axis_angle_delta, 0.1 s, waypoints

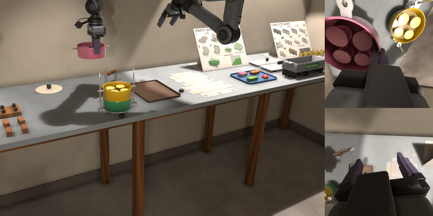R 491 -246 1138, 56 0 -83, 0 -100 0, 94. L 430 285 1064, -1 0 -100, -98 22 1, 5. Base. Camera -898 1161 1469, 64 -65 -41, -70 -71 4

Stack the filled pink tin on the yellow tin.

right position: 0.0 0.0 0.0; rotation: 0.40 0.74 -0.54 0.3
left position: -0.3 -1.8 1.5; rotation: -0.03 -0.27 -0.96 1.5; gripper: 0.0
base: 0.0 0.0 0.0
